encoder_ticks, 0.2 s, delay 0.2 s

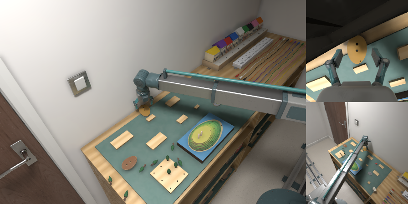R joints -22 87 232 232 -9 -79 46, 949 325 882, 19 -8 -98, -40 -92 0, 79. Torso joints 659. Base. Camera 247 843 1696, 56 -48 -68, -69 -72 -7
1800,3041,232,232,1951,1149,2574,79,659,0,0,2048

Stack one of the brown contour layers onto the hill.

1800,3021,233,233,1951,1169,2576,75,659,0,0,2048
